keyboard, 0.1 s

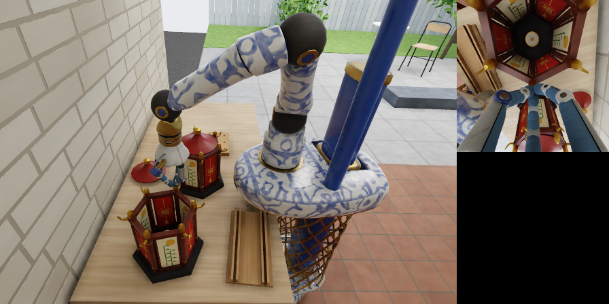R -134 537 561, 0 100 1, -70 -1 71, 0, tips 0 -5 146, 9 5 147, -7 6 148. Base. Camera 765, 3 60 80, 100 -4 0

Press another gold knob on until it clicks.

> f4
